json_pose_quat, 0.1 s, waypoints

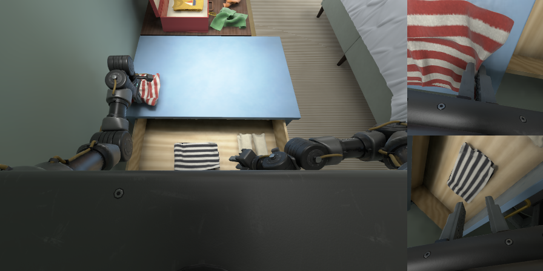R 275 -125 883, 31 41 -86, -57 -64 -51, 33. L 598 313 847, 0 4 -100, -100 4 1, 5. Base. Head 0 66. Camera 109 0 1517, 41 0 -91, 0 -100 0
{"right": {"position": [0.275, -0.125, 0.883], "rotation": [0.254, -0.903, 0.336, -0.079], "gripper": 0.033}, "left": {"position": [0.598, 0.313, 0.847], "rotation": [0.011, -0.693, 0.721, 0.015], "gripper": 0.005}, "base": [0.000, 0.000, 0.000], "head": [-0.002, 1.153]}

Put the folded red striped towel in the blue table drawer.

{"right": {"position": [0.275, -0.125, 0.933], "rotation": [0.254, -0.903, 0.336, -0.078]}, "left": {"position": [0.599, 0.313, 0.898], "rotation": [0.013, -0.692, 0.722, 0.011], "gripper": 0.007}, "base": [0.000, 0.000, -0.001], "head": [-0.016, 1.152]}
